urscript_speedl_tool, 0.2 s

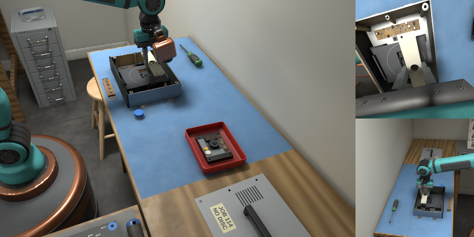R -79 549 919, 0 100 0, 92 -1 38, 35. Camera 633, 2 67 74, 100 -3 0

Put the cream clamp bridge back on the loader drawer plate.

speedl(in_tool([0.004, -0.056, 0.070, 0.00, 0.00, 0.00]), a=5)
rq_move(196)
